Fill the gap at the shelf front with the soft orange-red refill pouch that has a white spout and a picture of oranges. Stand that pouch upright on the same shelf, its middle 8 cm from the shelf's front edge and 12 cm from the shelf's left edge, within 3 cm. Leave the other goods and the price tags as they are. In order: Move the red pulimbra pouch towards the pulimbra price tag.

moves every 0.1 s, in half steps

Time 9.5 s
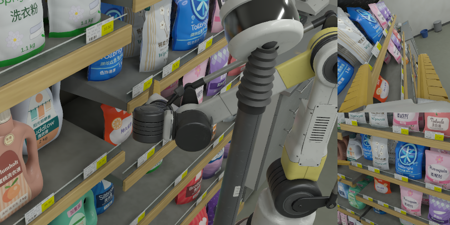C535 R525684528529530591587532462111e601614472

hold
R506498506502496500500
R515492517504492500500
R530482534504484500500
R539468551506476500500
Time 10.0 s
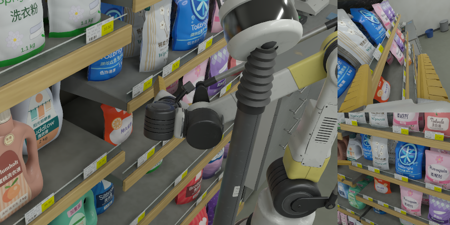C535 R528682533521528594590532470111e608615472

R546456565510472501500
R547444573512468501500
R545438579514464501500
R543436579518462501500
R537438579520462501500
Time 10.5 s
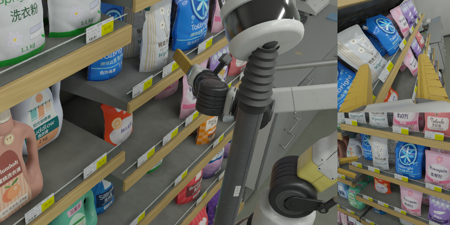C535 R539668552495519598594535498111e645626461

R529442578520464501500
R525450576520464501500
R523456574522466501500
R523470570518466501500
R522484566514466499500
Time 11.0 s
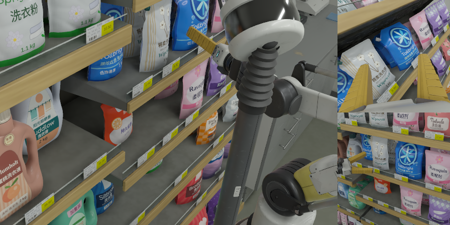C535 R547656574462503592588533535111e639635427

R524498564514466497500
R524520562511464493500
R524544556505462490500
R517566545501462490500
R510582533501462490500
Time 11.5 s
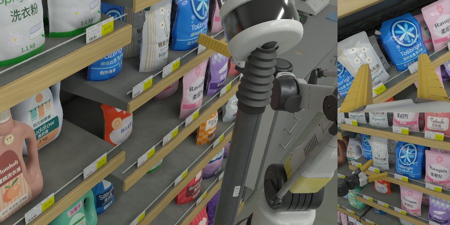C535 R552666587434500575573524564111e605621437

R501596520499464488500
R493604510499464488500
R484608497499464486500
R477610490499464484500
R469608486499464484500
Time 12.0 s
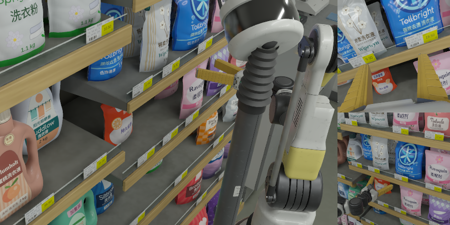C535 R550692588415506553553517583111e602615483

R461604483501462484500
R451598487503462482500
R442590492505464482500
R436586496505462482500
R434582504505462482500
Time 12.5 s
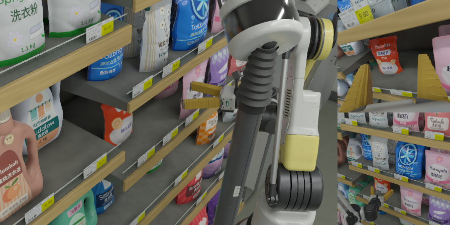C535 R535720585404517520522507597111e600626517

R431578509505462484500
R427576513507462486500
R431568517505466486500
R436558522505468486500
R446542524505474488500
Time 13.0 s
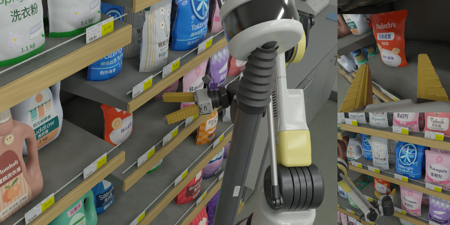C535 R519737589404527493493502600111e591640535

R456530523505480490500
R469518520502486494500
R481508513500492496500
R493502508500496498500
hold
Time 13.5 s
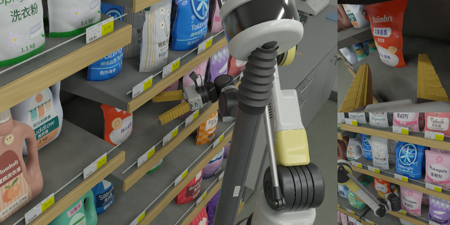C535 R512741594407532482481500598111e586645540

R500500500
hold
R496500498
R484500497
R466500494
R447500490
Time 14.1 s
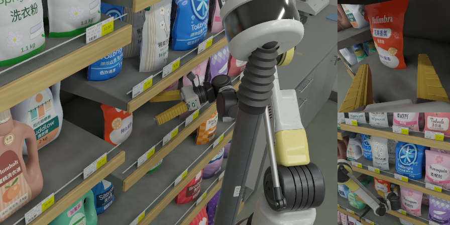C535 R508741593407532482481500598111e584645540

R435500488500498500500
R425500485500496500500
R425500485
R433500485500498500500
R445498488
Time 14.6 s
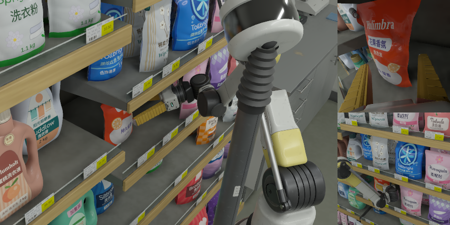C535 R489741590408533479478500598111e575647538

R457498491
R466500492502500500460
R481500489502500500460
R493500485500500500460
R499500486
